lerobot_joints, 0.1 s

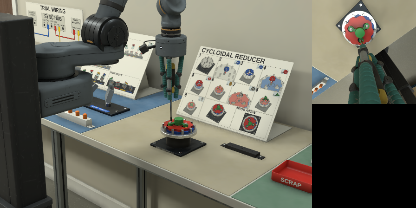R joints 27 -22 19 136 -8 28 -15, 456 -94 188, 1 -1 -100, 7 -100 1, 26. Torso joints 892. Base. Camera -650 -1079 655, 69 65 -32, 69 -72 1
{"j1.pos": 26.8, "j2.pos": -21.9, "j3.pos": 18.8, "j4.pos": 136.4, "j5.pos": -7.9, "j6.pos": 28.3, "j7.pos": -15.3, "grip.pos": 20, "t1.pos": 892.2, "forward.pos": 0.0, "left.pos": 0.0, "turn_left.pos": 0.0}

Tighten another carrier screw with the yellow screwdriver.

{"j1.pos": 30.8, "j2.pos": -27.9, "j3.pos": 19.5, "j4.pos": 135.0, "j5.pos": -8.7, "j6.pos": 29.3, "j7.pos": -42.5, "grip.pos": 0, "t1.pos": 892.2, "forward.pos": 0.0, "left.pos": 0.0, "turn_left.pos": 0.0}
